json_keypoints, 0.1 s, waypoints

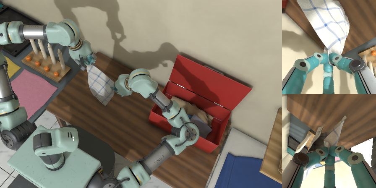R 444 17 259, 12 54 -83, -98 -6 -18, 0, tips 0 -8 148, 8 3 148, -3 3 147. L 453 162 346, 33 -11 -94, -91 24 -34, 0, tips 0 8 148, 5 -3 147, -5 -4 148. Base. Camera -85 -304 1232, 49 18 -85, 49 -87 10
{"right": {"points": [429.0, -48.2, 358.5, 453.4, 17.5, 260.6, 433.8, 16.4, 257.0], "thumb": [0.0, -8.0, 148.3], "index": [7.6, 3.0, 148.3], "middle": [-2.6, 3.5, 147.0]}, "left": {"points": [413.4, 174.6, 458.2, 443.5, 164.3, 342.1, 461.6, 159.4, 348.9], "thumb": [0.0, 7.5, 147.9], "index": [5.2, -3.2, 147.0], "middle": [-5.0, -4.4, 148.2]}, "base": [0.0, 0.0, 0.000]}

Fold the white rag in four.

{"right": {"points": [407.4, -41.7, 370.9, 448.4, 13.8, 270.7, 408.7, 12.8, 262.1], "thumb": [0.0, 12.7, 135.6], "index": [-17.7, -10.6, 129.9], "middle": [18.8, -10.7, 129.9]}, "left": {"points": [396.8, 184.4, 445.9, 417.0, 169.1, 327.0, 453.9, 170.3, 339.5], "thumb": [0.0, -12.1, 136.5], "index": [-16.4, 9.1, 130.9], "middle": [18.8, 10.9, 130.0]}, "base": [0.0, -0.3, 0.000]}
